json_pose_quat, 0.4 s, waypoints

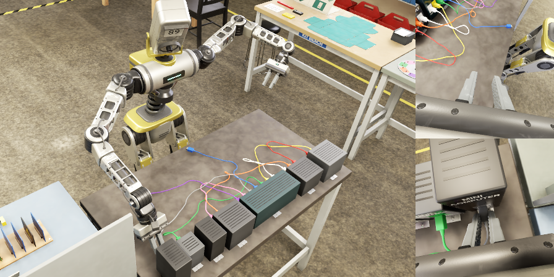R 621 -450 61, 50 1 -87, 1 -100 0, 15. L 278 458 227, 13 -70 -71, -98 -17 -1, 29. Base. Camera 1286 -930 1289, -54 54 -65, 66 75 8
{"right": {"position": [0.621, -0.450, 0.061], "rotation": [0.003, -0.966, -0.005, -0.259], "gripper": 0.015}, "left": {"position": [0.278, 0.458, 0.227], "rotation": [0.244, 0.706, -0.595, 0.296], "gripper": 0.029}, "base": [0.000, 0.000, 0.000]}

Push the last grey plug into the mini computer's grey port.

{"right": {"position": [0.620, -0.450, 0.062], "rotation": [0.003, -0.966, -0.006, -0.258], "gripper": 0.026}}
